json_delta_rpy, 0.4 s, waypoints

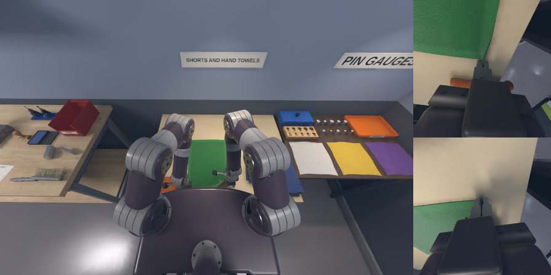R 257 -130 824, 0 0 -100, -100 0 0, 7. L 221 130 825, 1 0 -100, -100 0 -1, 2. Base. Head 0 56. Camera 13 0 1690, 56 0 -83, 0 -100 0

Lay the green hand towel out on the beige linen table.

{"right": {"position": {"x": 80.9, "y": 1.5, "z": 91.5}, "grip": 0.06}, "left": {"position": {"x": 102.7, "y": 1.1, "z": 114.1}, "rotation": {"roll": 0.0, "pitch": 0.1, "yaw": 0.0}, "grip": 0.00}, "base": {"forward": 0.2, "left": 0.0, "turn_left": 0.0}}
